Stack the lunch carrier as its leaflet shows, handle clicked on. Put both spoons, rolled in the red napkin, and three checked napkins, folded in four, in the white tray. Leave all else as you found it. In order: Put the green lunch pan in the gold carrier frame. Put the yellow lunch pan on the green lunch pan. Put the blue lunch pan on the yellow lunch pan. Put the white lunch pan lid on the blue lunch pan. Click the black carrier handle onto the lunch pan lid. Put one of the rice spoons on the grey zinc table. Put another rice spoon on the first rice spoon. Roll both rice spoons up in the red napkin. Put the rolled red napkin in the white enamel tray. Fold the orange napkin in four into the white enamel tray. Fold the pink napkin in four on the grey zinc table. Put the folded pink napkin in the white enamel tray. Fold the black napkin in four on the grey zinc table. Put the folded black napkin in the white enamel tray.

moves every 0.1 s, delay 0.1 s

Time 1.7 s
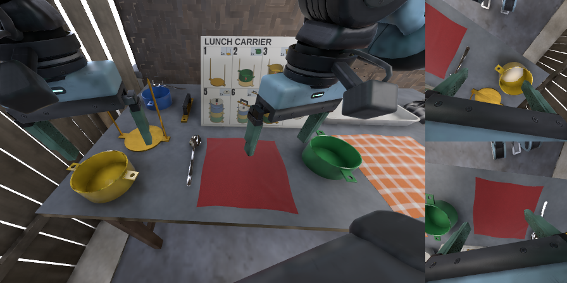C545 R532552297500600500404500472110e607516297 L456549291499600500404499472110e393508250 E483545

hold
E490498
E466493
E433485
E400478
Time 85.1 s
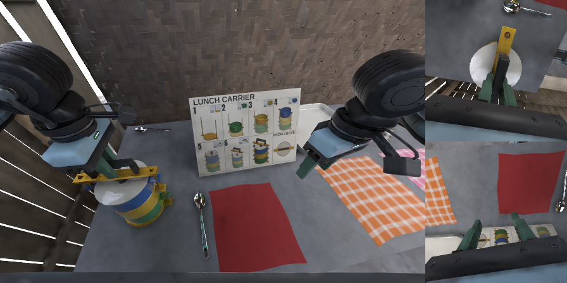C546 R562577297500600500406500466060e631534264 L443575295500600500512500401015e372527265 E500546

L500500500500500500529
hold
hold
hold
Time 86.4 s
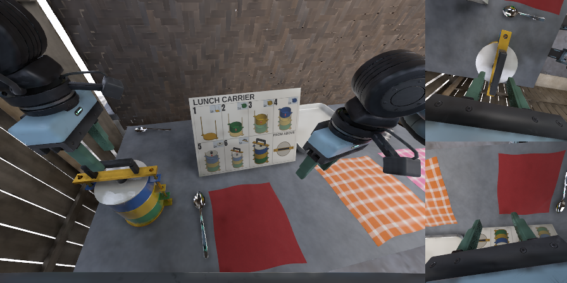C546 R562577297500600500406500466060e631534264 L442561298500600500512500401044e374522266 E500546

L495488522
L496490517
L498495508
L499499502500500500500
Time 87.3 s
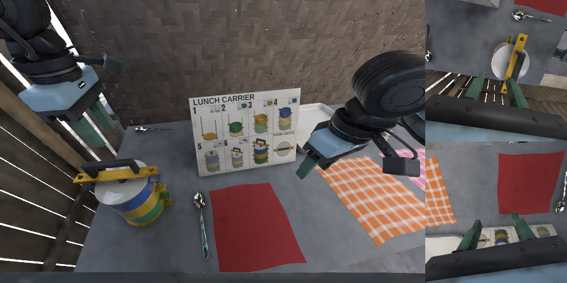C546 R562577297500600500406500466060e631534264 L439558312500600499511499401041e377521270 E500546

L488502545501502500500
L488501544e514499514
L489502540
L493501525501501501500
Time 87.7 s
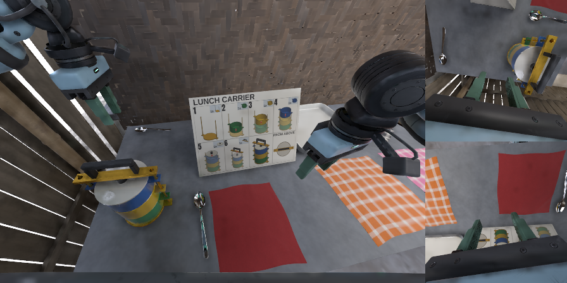C546 R562577297500600500406500466060e631534264 L434558330501600500509500400041e383522275 E500546

L498501509
hold
hold
L499500500500500500500
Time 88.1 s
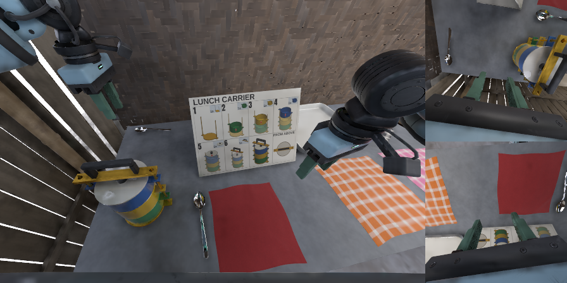C546 R562577297500600500406500466060e631534264 L433559332500600500508500400041e384522276 E500546

L497500498 B501499498
L494500495500499500500 B503499496
L491500492500498500500 B504498493
L487500489500498500500 B506497490
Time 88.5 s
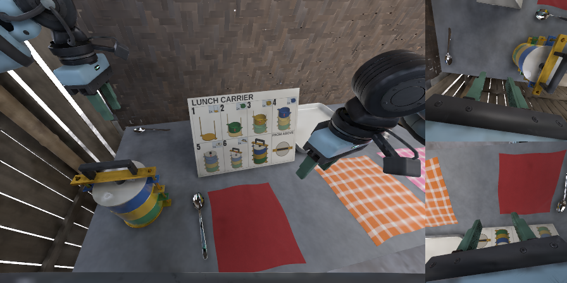C546 R562577297500600500406500466060e631534264 L431559330500600500510500400041e381522274 E500546

L484500486500497500500 B508496486
L482500483500497500500 B509495484
L479500481500496500500 B510494482
L477500478500496500500 B511494480
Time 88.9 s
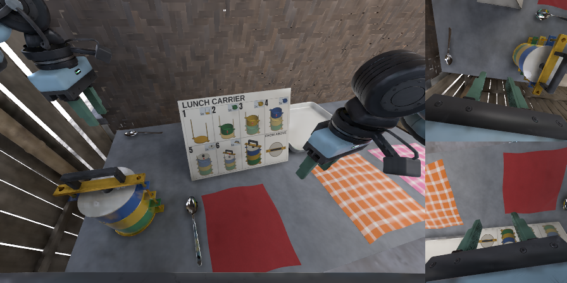C546 R562577297500600500406500466060e631534264 L423559323500600500514501401041e374524267 E500546

L476500476499496500500 B512493479
L475500475499496500500 B513493478
L475500474500495500500 B513493477
L475500472500495500500 B513493476
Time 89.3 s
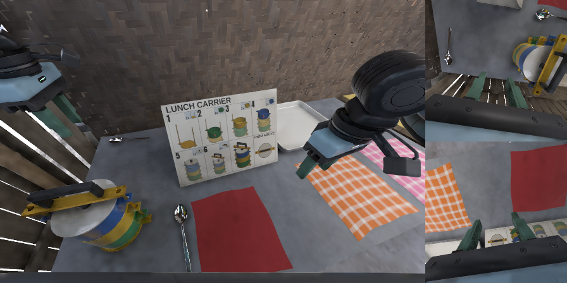C546 R562577297500600500406500466060e631534264 L412559313500600501521501402041e366528256 E500546

L476500472499496500500 B513493477
L478500473499496500500 B512493478
L479500475500496500500 B512493479
L481500476500496500500 B511494481
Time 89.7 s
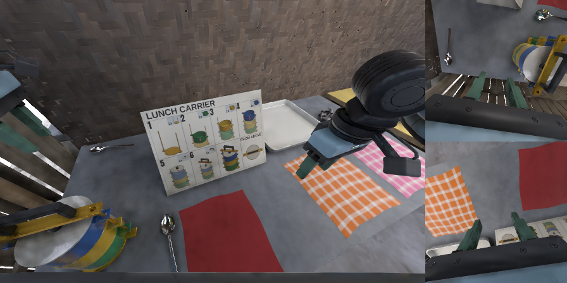C546 R562577297500600500406500466060e631534264 L403559301500600500527500404041e359532243 E500546

L483500478499496500500 B510495483
L485500481499497500500 B508496485
L488500484500498500500 B507496488
L491500487500498500500 B506497490
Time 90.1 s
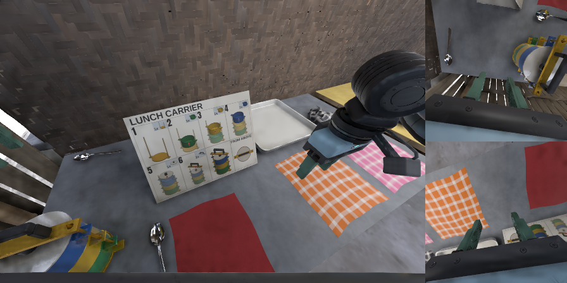C546 R562577297500600500406500466060e631534264 L396559293500600500531500405041e356536235 E500546

L494500491 B504498493
L497500496
hold
L499500499
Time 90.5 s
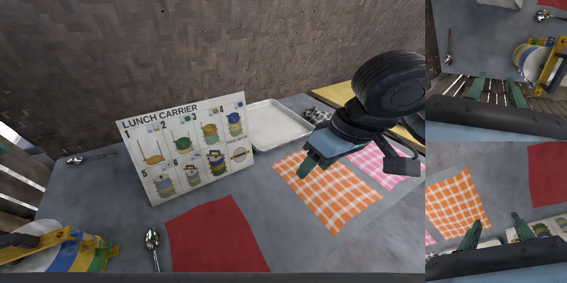C546 R562577297500600500406500466060e631534264 L395559290500600500532500405041e356537232 E500546

hold
hold
hold
hold
L493509514500500500497
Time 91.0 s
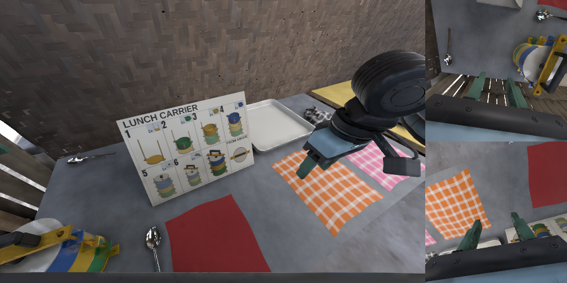C546 R562577297500600500406500466060e631534264 L394559290500600500532500405041e356537232 E500546

L486518528500500500496
L483523534
L483523534
L483522533501501500500
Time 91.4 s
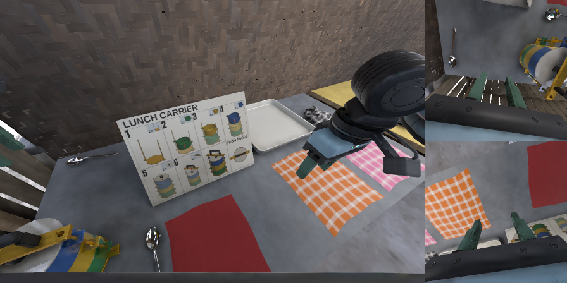C546 R562577297500600500406500466060e631534264 L389566301500600499532499405037e357537237 E500546

L483522533
L483522534501501501497
L482523535
L483524533
